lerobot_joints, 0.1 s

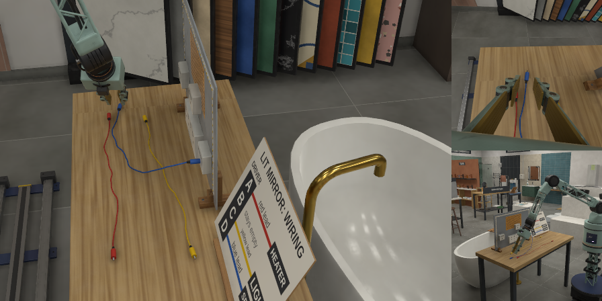R joints 34 59 98 130 16 31, 890 -495 855, 57 -12 -81, -21 -98 0, 36. Torso joints 221. Camera -876 -524 1951, 78 -16 -61, -19 -98 1
{"j1.pos": 34.2, "j2.pos": 59.0, "j3.pos": 97.9, "j4.pos": 129.6, "j5.pos": 16.3, "j6.pos": 31.0, "grip.pos": 20, "t1.pos": 221.2}

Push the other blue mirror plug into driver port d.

{"j1.pos": 34.2, "j2.pos": 59.6, "j3.pos": 97.7, "j4.pos": 132.0, "j5.pos": 17.3, "j6.pos": 28.7, "grip.pos": 20, "t1.pos": 221.3}
